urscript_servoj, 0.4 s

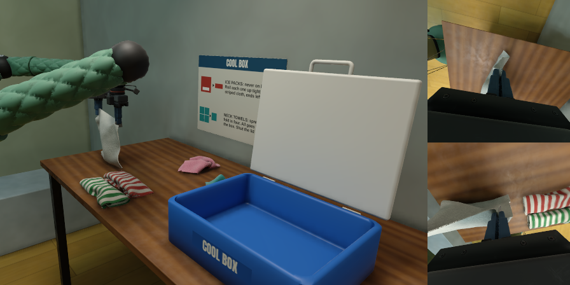R joints 119 35 -111 105 -67 81 73, 738 -90 215, -2 0 -100, -16 -99 0, 3. L joints 110 38 -101 99 108 -91 -39, 775 137 216, -7 0 -100, 99 -15 -7, 3. Torso joints 532. Camera -76 -1317 525, 74 61 -27, 64 -77 3
servoj([2.0800, 0.6034, -1.9416, 1.8321, -1.1733, 1.4127, 1.2739]) # right
rq_move(247) # right
servoj([1.9181, 0.6669, -1.7563, 1.7350, 1.8895, -1.5926, -0.6822]) # left
rq_move(249) # left
set_torso([0.532])

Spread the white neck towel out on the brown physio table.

servoj([2.0166, 0.5806, -1.9536, 1.7398, -1.1907, 1.3995, 1.2125]) # right
rq_move(255) # right
servoj([1.8687, 0.5993, -1.7843, 1.6002, 1.9047, -1.6124, -0.7568]) # left
rq_move(253) # left
